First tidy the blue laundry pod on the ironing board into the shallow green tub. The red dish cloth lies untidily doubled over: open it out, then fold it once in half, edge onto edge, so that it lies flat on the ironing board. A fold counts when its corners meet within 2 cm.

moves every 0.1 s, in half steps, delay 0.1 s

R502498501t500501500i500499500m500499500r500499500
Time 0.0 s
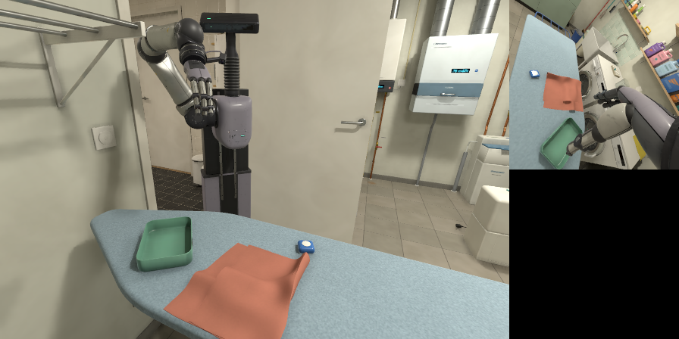C519 R469512395500600499533499406081t513490603i518589604m503590605r489590602e412470476

R512508499500502500500t500509501i500491501m500491500r500491500
R527524492500504500500i500488501m500488500r500488500
R546542485500508500500t500507501i500494501m500490500r500490500
R558552479500510500500t500505500i500496500
R570562476500514500500t500506501m500499500
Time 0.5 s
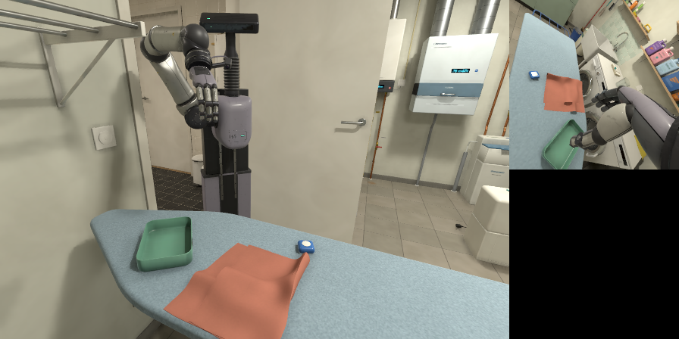C519 R473516394500600499530499405067t513499605i518579606m503578605r490578602e415469475

R580568473500514500500t500516500i500492500m500498500
R586572473498516501500t500503500i500499500
R592576474498516501500t500510499i500494500m500495499
R595578475498518501500t500493500i500503500m500501500e607518461
R597584474500518500500m500502500e609530458
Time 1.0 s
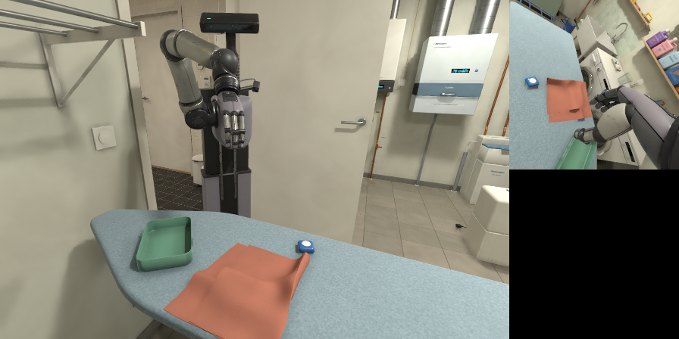C519 R488529388500600499521499402052t513509605i518573606m503575605r490577602e434468468

R597586474500518500500t500492500
R597588474499518498500
R597586474499518498500
R594584473498518499500
R590582472498516501500
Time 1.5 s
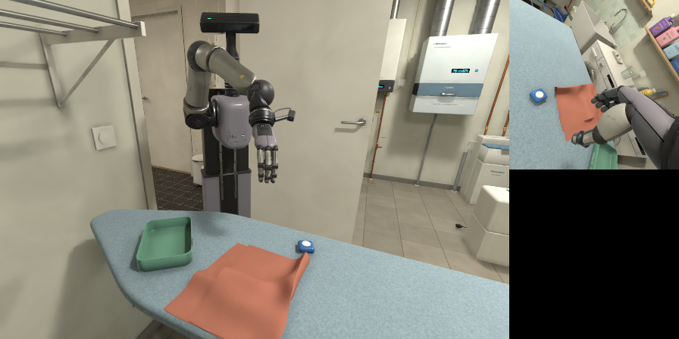C519 R509549382500600500506500400061t512502605i518576606m503577605r490577602e457477459

R588582473498516501500
R582576474500516500500
R578570475499514498500
R569560480498512499500
R560554483498510499500
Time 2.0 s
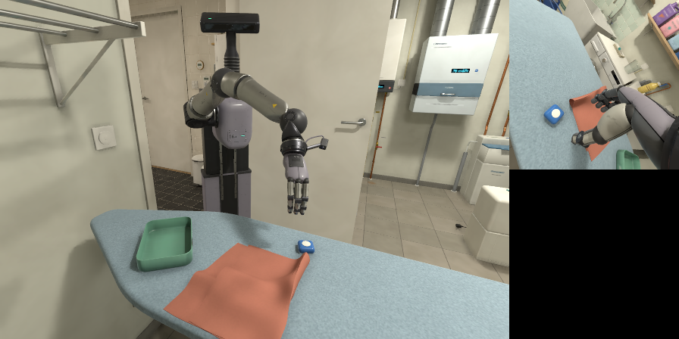C519 R527565376499600500495500400062t512502605i518576606m503577605r490577602e476497453

R543538490498508501500
R524522497
hold
R501500502
hold
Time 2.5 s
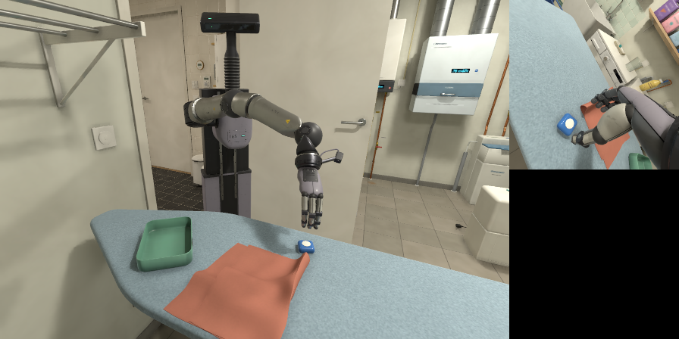C519 R534572374499600499490499400062t512502605i518576606m503577605r490577602e483512451

hold
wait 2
R499496502
hold
hold
R501496504
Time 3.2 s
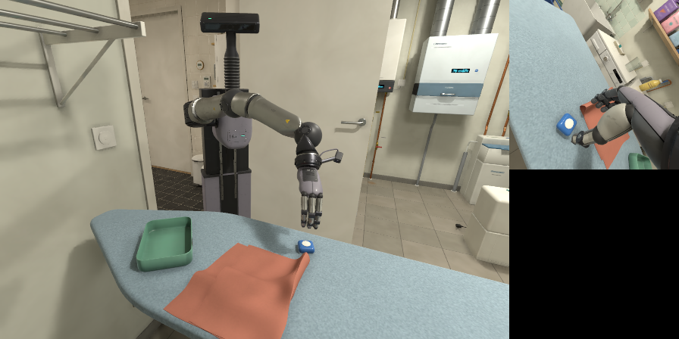C519 R533571374499600499490499400062t512502605i518576606m503577605r490577602e483512451

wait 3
R501512502
R500524500
R500538500
R500546500
R502552499
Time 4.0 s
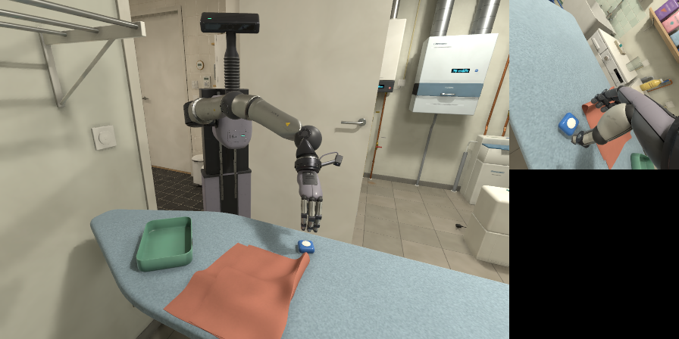C519 R533575374499600499490499400062t512502605i518576606m503577605r490577602e483514451

R502556499
R502556499
R500556500
R498548499
R498540499
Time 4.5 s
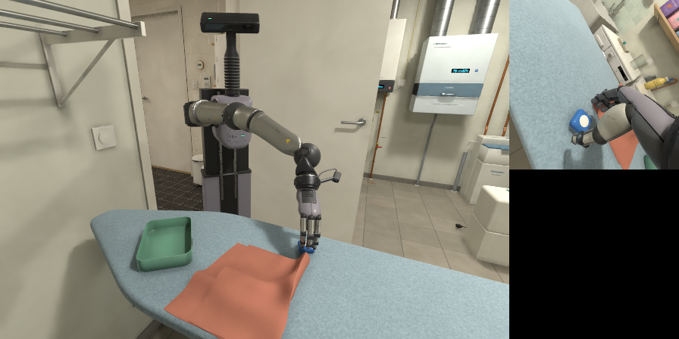C519 R534586373499600499490499400062t512502605i518576606m503577605r490577602e485523451

R498526501
hold
hold
hold
hold
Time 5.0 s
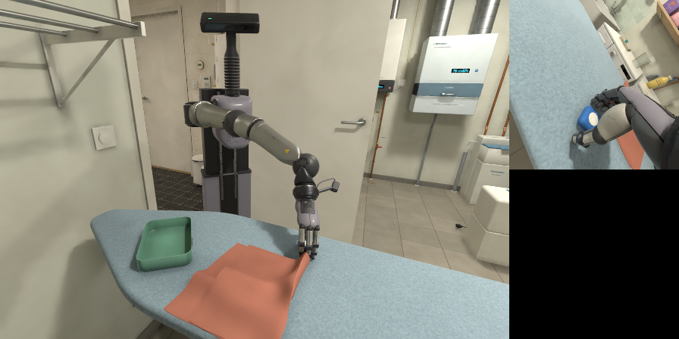C519 R533592373499600499490499400062t512502605i518576606m503577605r490577602e485528451

Rt500503499i500497499m500495500r500495500
hold
Rt500504500i500496500m500495500r500495500
Rt500505500i500494500m500495500r500495500
Rt500506500i500494500m500495500r500495500
Ri500495500m500495500r500495500
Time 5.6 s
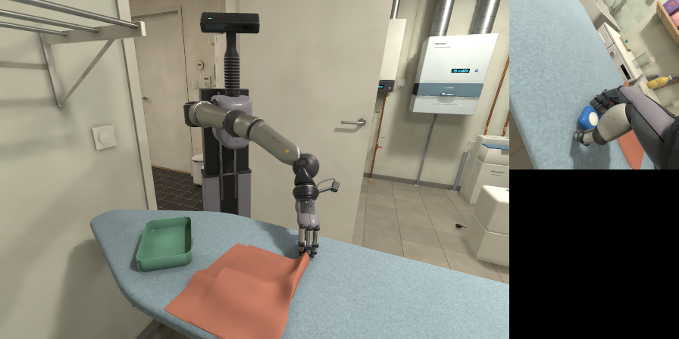C519 R533592373499600499490499400049t513508604i518569605m503569605r490570602e485528451

Rt500505500i500495500m500495500r500495500
Rt500504500i500495500m500495500r500495500
Rt500504500i500495500m500495500r500495500
Rt500499500i500496500m500495500r500495500
Rt500502500i500499500m500500499r500495500
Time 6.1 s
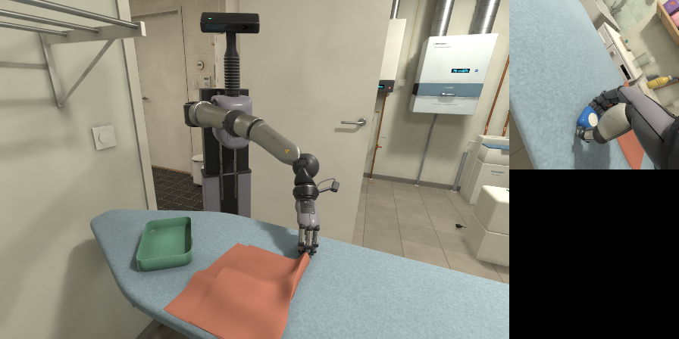C519 R533592373499600499490499400038t513512604i518562605m503563605r490563602e485528451

Rt500508500i500499500r500499500
Rt500513499i500497500m500500499r500499500
Ri500496499m500498500
Rt500511498i500494499m500496500r500498499
Rr500497499
R501494502
R499476502t499511498i500494499r500498499
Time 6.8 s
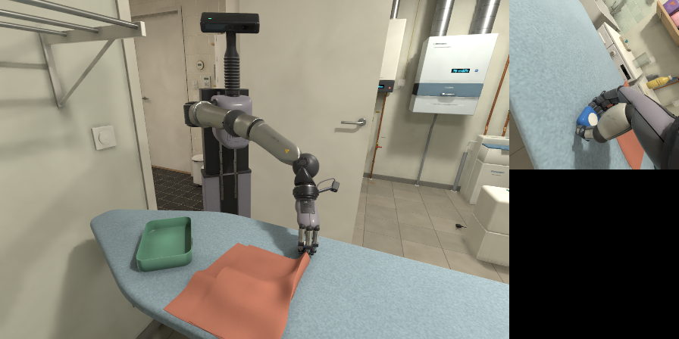C519 R533592373499600499490499400036t513514605i518562605m503562605r489562602e485528451

R499452502
R493436506
R486430508
R471432508500498500500r501499500e472408498
R457440508500494500500
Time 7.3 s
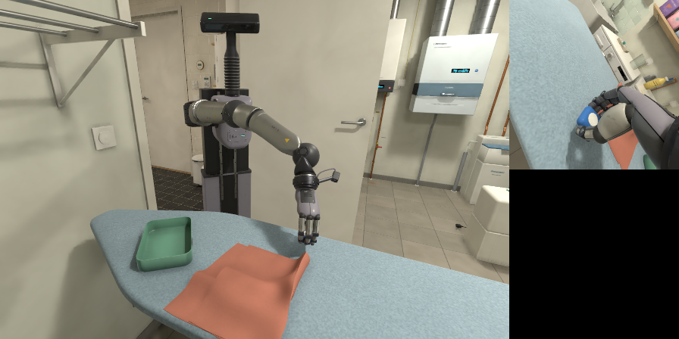C519 R533583373499600499490499400036t513514604i518562605m503562605r489562602e484519451

R434448511500492500500
R414454512500492500500
R398464513500492500500
R391474511502492499500
R390488509502492499500
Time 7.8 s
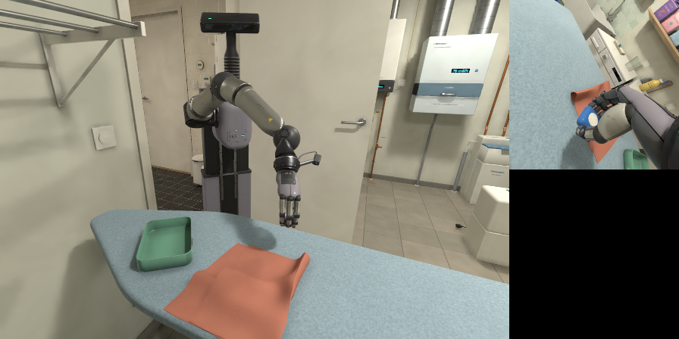C519 R519573375499600498495498400036t513514604i518562605m503562605r490562602e474497451

R391496506502490499500e434448502
R391502504500490500500e436458502
R390504502500492500500e435464500
R389502505501492502500
R389500505501492502500
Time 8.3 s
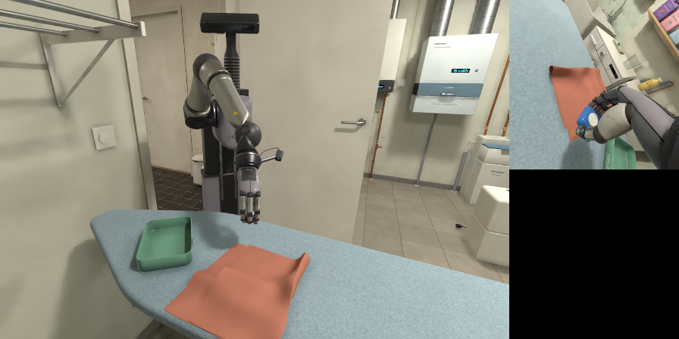C519 R496572375500600499502499400036t513514604i518562605m503562605r490562602e461486452

R391498504501492502500
R392496502500492500500
R394498501500492500500
R399502502500492500500
R405504502500492500500
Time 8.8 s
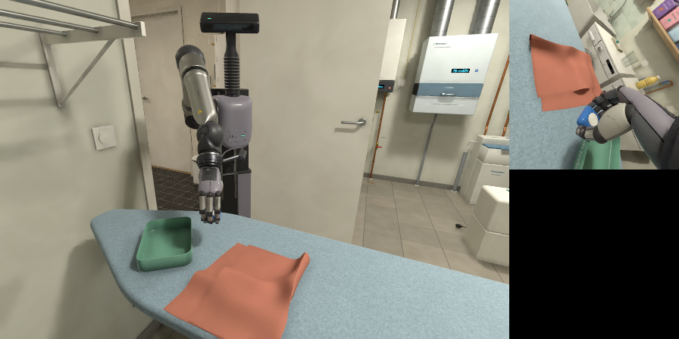C519 R473572375500600499508499400036t513514604i518562605m503562605r490562602e447480453

R413508502500492500500
R421516502501492502500
R425524501501494502500
R434526502500494500500
R442526502500494500500
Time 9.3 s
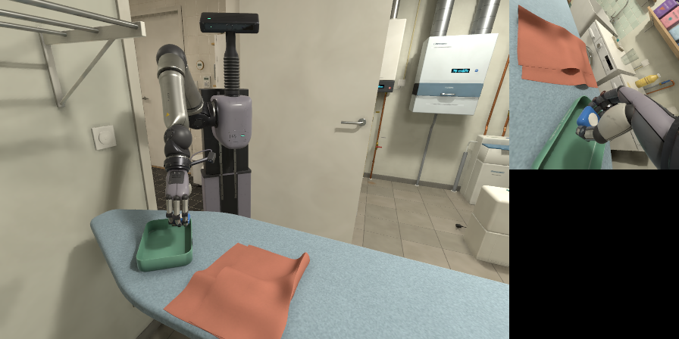C519 R455575375500600499514499401036t513514604i518562605m503562605r490562602e434481452

R462518505
R480510504
hold
hold
hold
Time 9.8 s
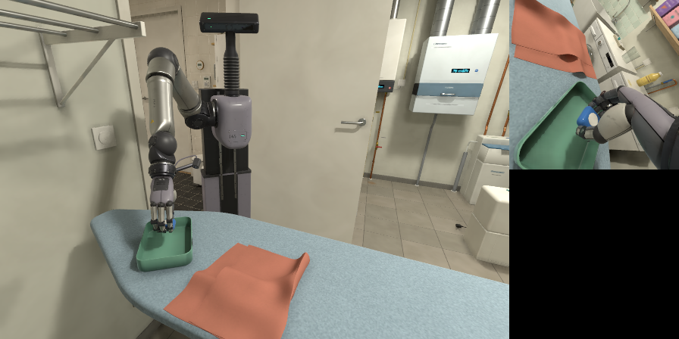C519 R447579375500600499516499401036t513514604i518562605m503562605r490562602e429483451

R501498502
R501502502
R501512502
R501524502
R500532500
R500538500
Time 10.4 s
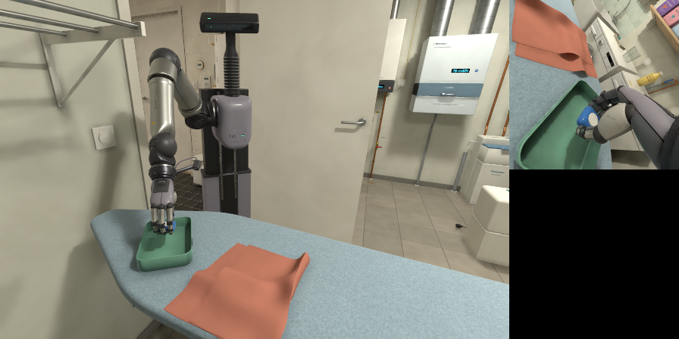C519 R447581376500600499516499401036t513514604i518562605m503562605r490562602e431483451

R500540500e561524480
R500540500
R501536502
R501526502
hold
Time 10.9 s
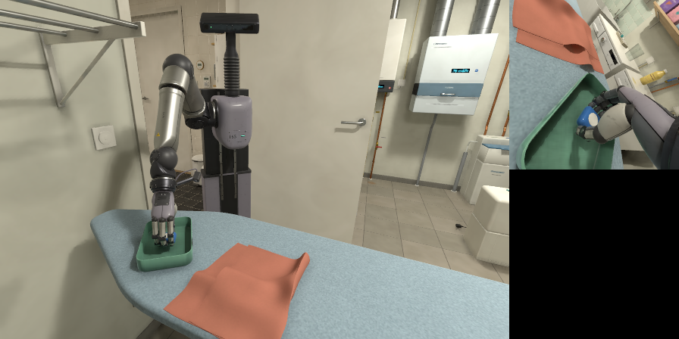C519 R446589375500600499516499401036t513514604i518562605m503562605r490562602e442488447

Rm500496499
hold
hold
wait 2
R503500503
hold
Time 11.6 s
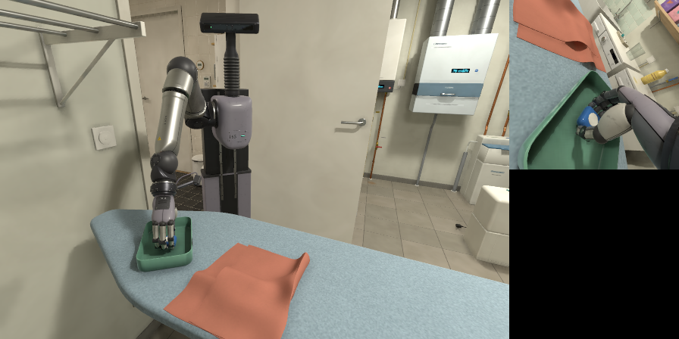C519 R446591375500600499516499401036t513514604i518562605m503562605r490562602e444489446

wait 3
R501500502t500505499i500497499m500498499r500499500
Rt500499500i500499500m500499500r500499500
Rt500499500i500502500m500502500r500502500
Rt500498500i500503500m500503500r500504500
Rt500497500i500504500m500504500r500505500
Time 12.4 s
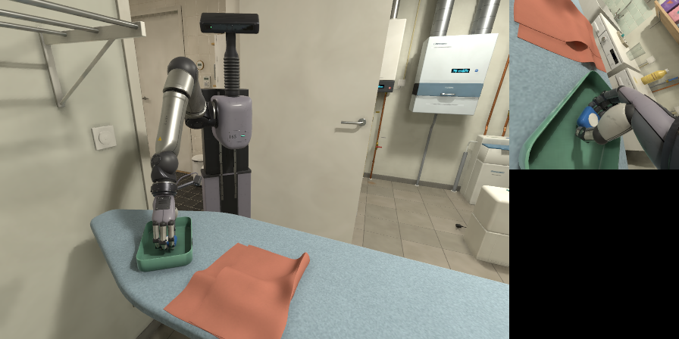C519 R446591375500600499516499401039t513512604i518563605m503563605r490563602e445489446

Rt500493500i500508500m500508500r500509500
Rt500493500i500509500m500509500r500509500
hold
Rt500498500
hold
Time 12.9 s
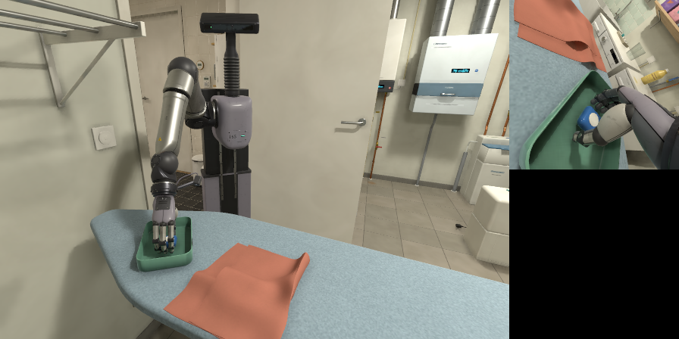C519 R446591375500600499516499401057t513504604i518574605m503574605r490575602e445490446

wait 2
R501474502
R501450502
R501430502
R501426504
R503444503
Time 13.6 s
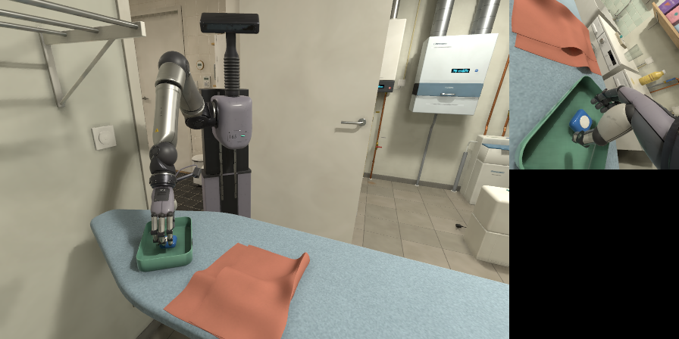C519 R446584375500600499516499401057t513504604i518574605m503574605r490575602e437486448

hold
hold
hold
hold
hold
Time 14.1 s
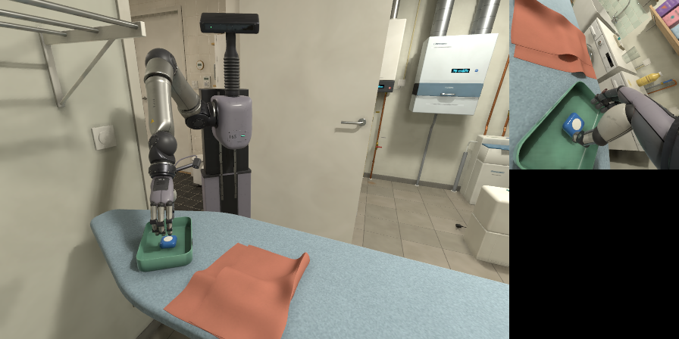C519 R447579375500600499516499401057t513504604i518574605m503574605r490575602e427483452

R502480501495492497500t500509500i500491500m500492500r500492500
R508462498490482495500t500513500i500487500m500488500r500488500
R517448493483472492500t500512500i500488500m500488500r500488500
R524448489481468493500t500502500i500499500m501500500r500494500
R534450482479466492500t500506499i500497500m500499500r500497500
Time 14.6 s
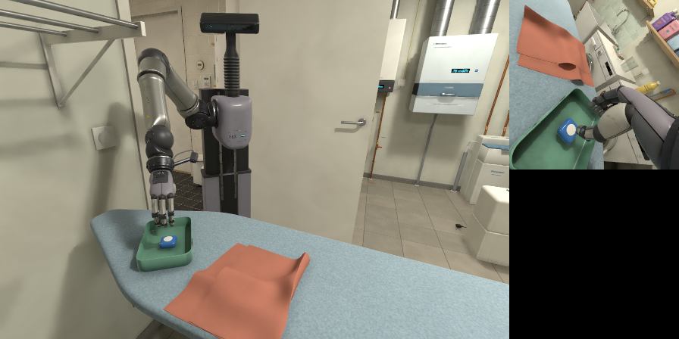C519 R448573374503600493526493404034t513516605i518561605m503562605r490563602e420483454

R543454477479464492500t500500499i499500500
R550458471478464490500t500503500i500497500m500497500
R551462469478462490500m500497500
R549466467478462488500t500502500m500499500
R546468466478464488500t500507499i500496499m500498500
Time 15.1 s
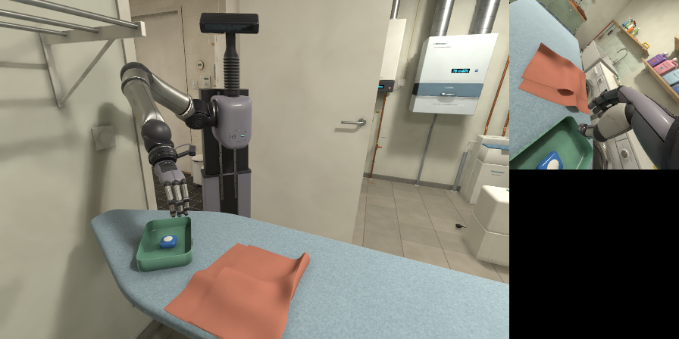C519 R459564368513597481549477416030t513518604i518560605m503561605r490561602e405493454

R543470467479464485500t500501500i500499500m500499500
R543470467483464484500t500498500i500501500
R541474468482464482500t500497501
R543474467484466482500
R543478469484468482500
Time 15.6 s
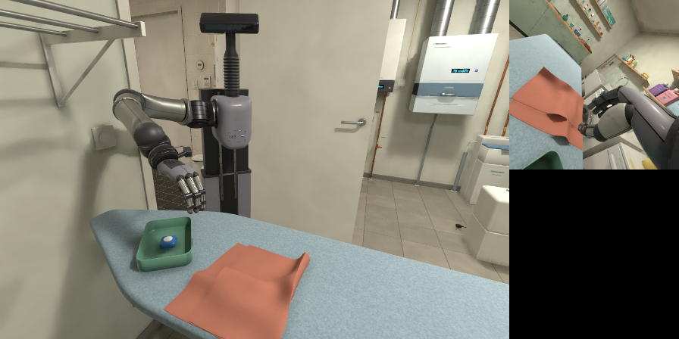C519 R468558361529592474565461435028t513519604i518559605m503560605r490561602e399513449

R546480470484468482500
R544484471484470482500
R542486471485472484500
R538488472487474485500
R533490478488478487500
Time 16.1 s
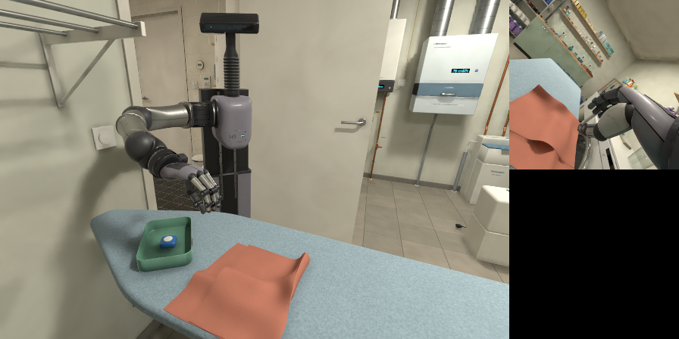C519 R478554355546585474572447455028t513519605i518560605m503560605r490561602e406525443

R525494487491484492500
R513496494
hold
hold
hold
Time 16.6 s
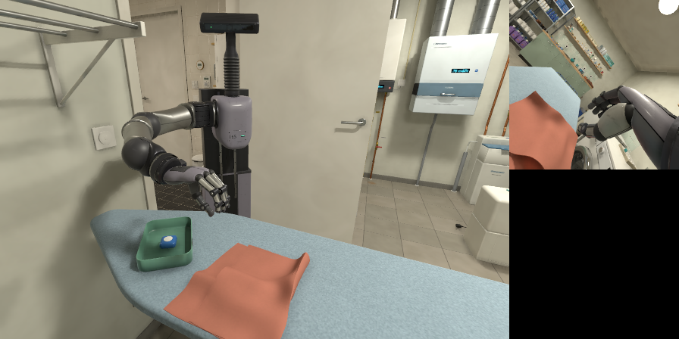C519 R481553352552581474573442464028t513519605i518560605m503560605r490561602e413529439

hold
R503502503
R503512503e500518500
R501530504e498534501
R501548502e500552500
R501562502e500560500
R501566502e500562500
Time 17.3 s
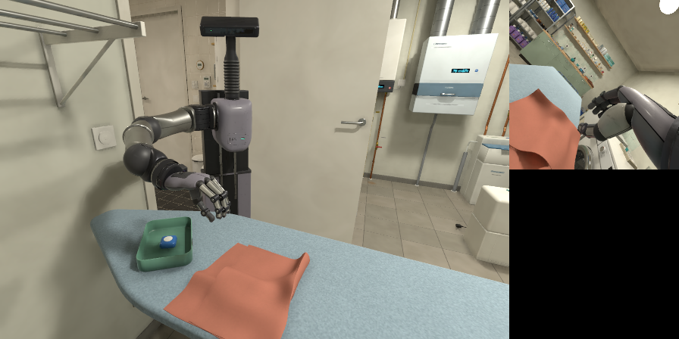C519 R482558352552582474573442464028t513519605i518560605m503560605r490561602e413534439

R501562502e500562500
R501560502e500560500
R501556502e500560500
R502554501e500558500
R502546501e500556500
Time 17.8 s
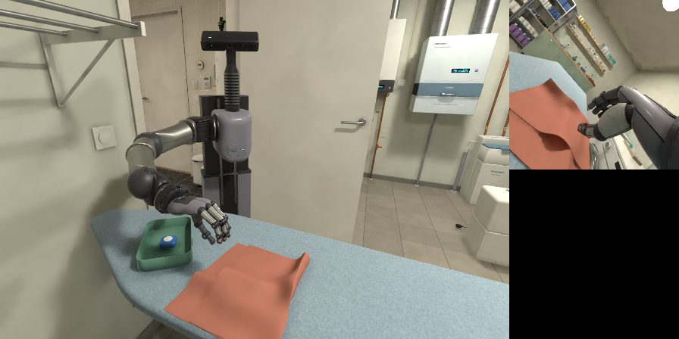C519 R481571352552582474573442464028t513519605i518560605m503560605r490561602e413547439

R503534503e500542500
R501516504e498524501
hold
hold
hold
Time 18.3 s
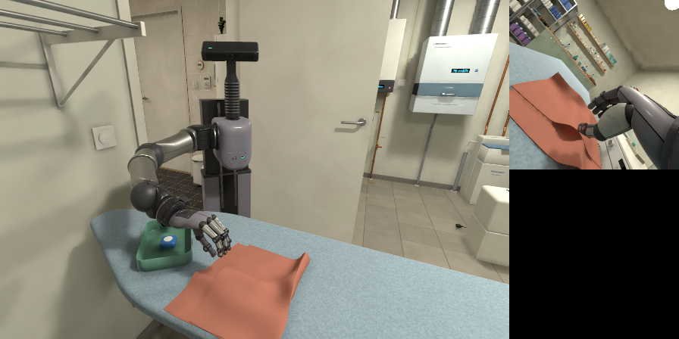C519 R482578352552582474573442464028t513519605i518560605m503560605r490561602e413554439

R502508501
R502516499
R504524499
R506526498
R507528496
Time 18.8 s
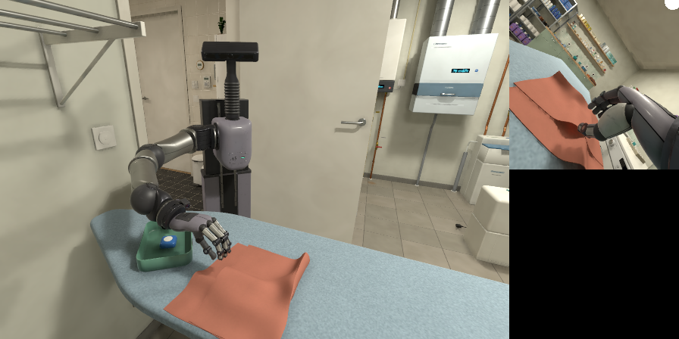C519 R482580352552582474573442464028t513519605i518560605m503560605r490561602e414555439

R509526493
R512526492
R519526493
R523518491
R524512491
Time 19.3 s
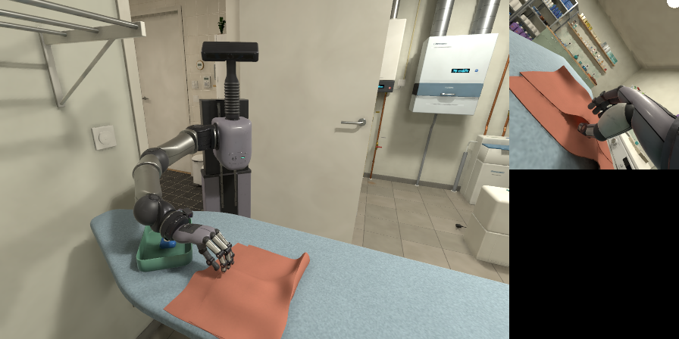C519 R484586350552582474573442464028t513519605i518560605m503560605r490561602e418558438

R524506491
R523502493
R515500496
hold
hold
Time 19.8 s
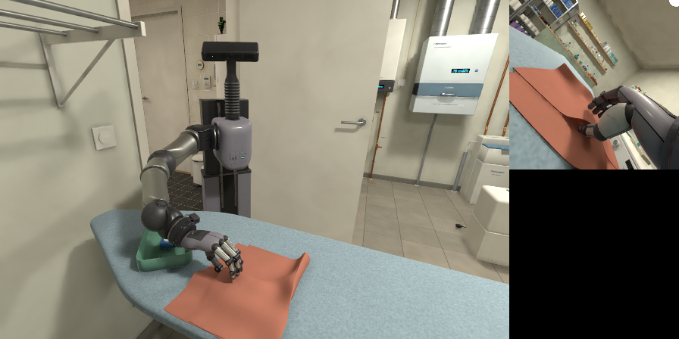C519 R488588348552582474573442464028t513519605i518560605m503560605r490561602e424560436

hold
R504498501t500505500i500497500m500496500r500496500
R506498500t500506500i500496500r500495500
Rt500506500i500496500m500495500r500495500
Rt500505500i500496500m500495500r500495500
